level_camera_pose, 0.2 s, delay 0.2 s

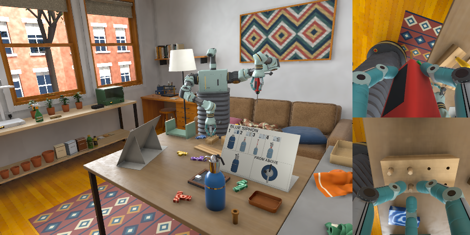R 248 644 1803, 1 100 0, -93 1 -36, 19, tips 0 -17 147, 15 9 147, -15 9 147. L 629 287 1799, 1 100 0, 10 0 -99, 38, tips 0 24 144, 18 -21 144, -30 -3 144. Base. Camera 705, -2 26 97, 100 7 0
R562661701501600500407501464019t500500500i500500500m500500500 L657572700501600500510500401038t500500500i500500500m500500500 B500500500

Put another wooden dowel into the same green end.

R562663701500600500407500464017t500502500i498499500m502499500 L657571700501600500510500401023t500464474i459530459m551516459
